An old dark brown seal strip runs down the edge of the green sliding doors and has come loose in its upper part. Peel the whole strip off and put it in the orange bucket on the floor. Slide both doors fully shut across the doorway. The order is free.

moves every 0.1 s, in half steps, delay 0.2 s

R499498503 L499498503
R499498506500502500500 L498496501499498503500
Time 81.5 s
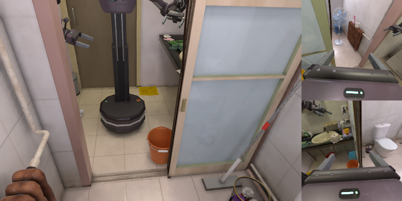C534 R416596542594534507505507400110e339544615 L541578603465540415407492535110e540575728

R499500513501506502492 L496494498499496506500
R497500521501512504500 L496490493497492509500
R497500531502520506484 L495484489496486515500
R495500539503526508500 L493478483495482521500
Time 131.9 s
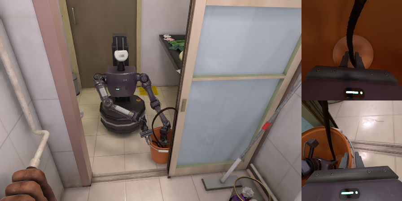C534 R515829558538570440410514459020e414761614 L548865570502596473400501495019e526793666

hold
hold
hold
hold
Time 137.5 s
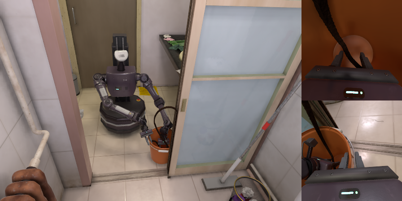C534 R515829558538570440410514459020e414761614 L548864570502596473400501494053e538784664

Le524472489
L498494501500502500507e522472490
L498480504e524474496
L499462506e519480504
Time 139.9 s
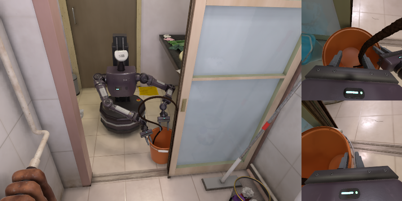C534 R515829557538570439409514460020e414761614 L546804578508582444401500486060e563757687

hold
L501500502
hold
hold
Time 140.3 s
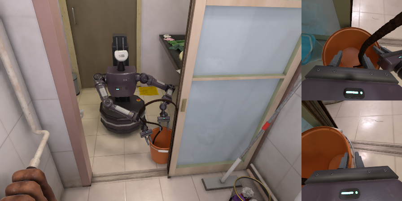C534 R515829557538570439409514460020e414761614 L546804578508582444401500486060e563757687

hold
hold
hold
hold
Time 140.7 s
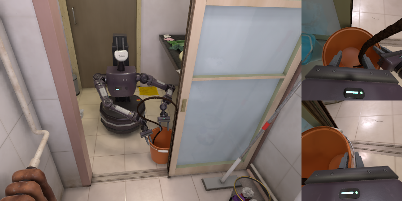C534 R515829557538570439409514460020e414761614 L546804578508582444401500486060e563757687

hold
hold
hold
hold
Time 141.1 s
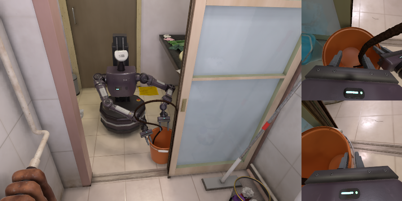C534 R515829557538570439409514460020e414761614 L546804578508582444401500486060e563757687

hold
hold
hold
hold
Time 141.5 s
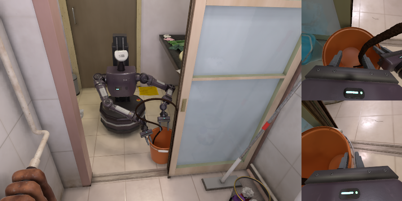C534 R515829557538570439409514460020e414761614 L546804578508582444401500486060e563757687

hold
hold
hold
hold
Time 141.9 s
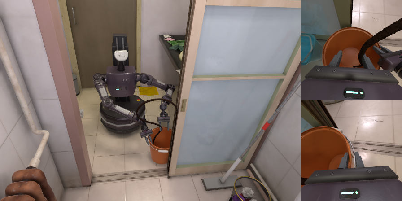C534 R515829557538570439409514460020e414761614 L546804578508582444401500486060e563757687

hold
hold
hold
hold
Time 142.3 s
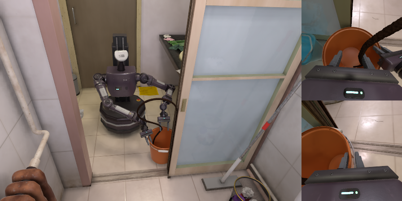C534 R515829557538570439409514460020e414761614 L546804578508582444401500486060e563757687

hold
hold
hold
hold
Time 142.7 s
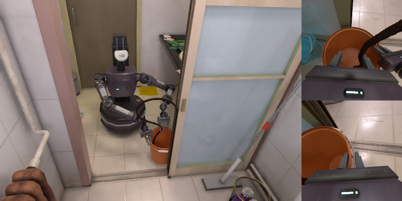C534 R515829557538570439409514460020e414761614 L546804578508582444401500486060e563757687

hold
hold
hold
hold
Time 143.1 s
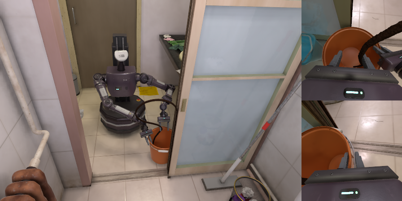C534 R515829557538570439409514460020e414761614 L546804578508582444401500486060e563757687

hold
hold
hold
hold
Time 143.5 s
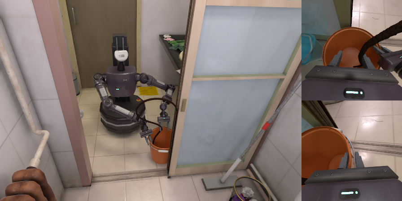C534 R515829557538570439409514460020e414761614 L546804578508582444401500486060e563757687

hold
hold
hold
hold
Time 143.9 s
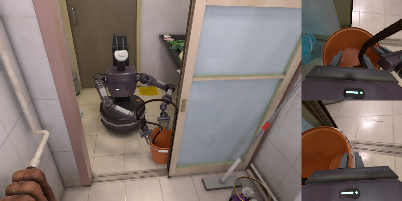C534 R515829557538570439409514460020e414761614 L546804578508582444401500486060e563757687

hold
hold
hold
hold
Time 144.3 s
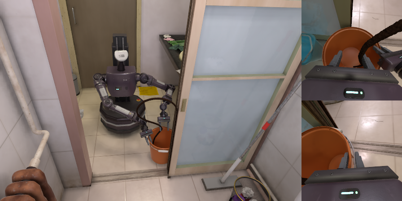C534 R515829557538570439409514460020e414761614 L546804578508582444401500486060e563757687

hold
L497496502499500498505
L494494502499500498518
L490492500
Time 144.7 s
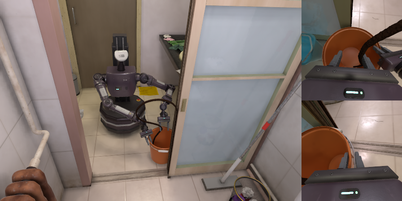C534 R515829557538570439409514460020e414761614 L546804578509582443401501486060e563757687

L486490500500500500536
L482486502
L478484503498500501522
L472476502
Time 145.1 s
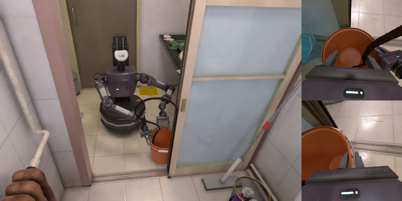C534 R515829557538570439409514460020e414761614 L544802578509582443401501486096e563758686

L469466504498502504503e501492487
L462450504496504508500e509468489
L456434506495504511500e514460493
L451426506493504512500e513452491
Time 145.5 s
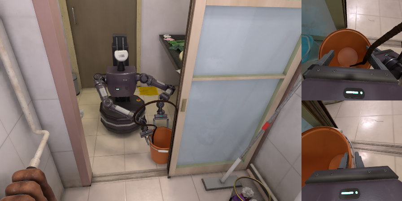C534 R515829557538570439409514460020e414761614 L537795579505581441401498487110e564755684

L450424508493504512500e513450491
L453428505493504512500e509458492
L458438506495504511500e506470494
L470456506496504508500e502480496
